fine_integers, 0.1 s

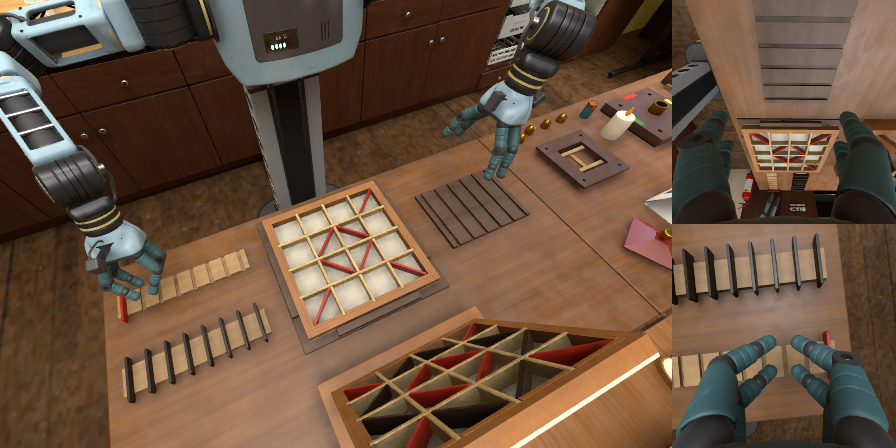R 399 -446 71, 38 -3 -92, -10 -99 -1, 14, tips 19 -15 131, 19 15 131, -19 16 131, -19 -16 131. L 448 231 172, 0 -30 -95, 100 0 0, 112, tips 19 66 131, 19 -66 131, -19 -66 131, -19 66 131. Base. Camera 767 -214 622, -51 22 -83, 42 91 -1
39887,-44640,7087,30660,-1627,6149,1437,1858,-1550,13121,1857,1507,13109,-1857,1576,13085,-1857,-1568,13071,44805,23108,17206,20623,20540,-3153,11170,1871,6608,13115,1857,-6606,13086,-1857,-6624,13101,-1857,6628,13097,0,0,0

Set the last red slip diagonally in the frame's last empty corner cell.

40099,-50458,6421,30766,-336,6249,1466,1858,-1520,13089,1857,1511,13075,-1857,1505,13072,-1857,-1509,13060,44821,23111,17197,20627,20544,-3147,11170,1867,6602,13119,1857,-6597,13094,-1857,-6606,13083,-1857,6595,13079,0,-2,1
